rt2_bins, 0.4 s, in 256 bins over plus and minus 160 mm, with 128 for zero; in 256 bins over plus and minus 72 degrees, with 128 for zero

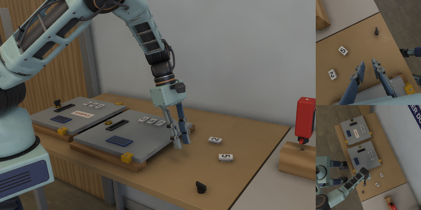R 494 -103 91, 5 -28 -96, -99 -15 0, 28. Base. Camera -40 -797 533, 52 78 -34, 82 -57 -7

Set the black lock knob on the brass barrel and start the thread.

0 101 51 120 147 131 121 204 128 128 128
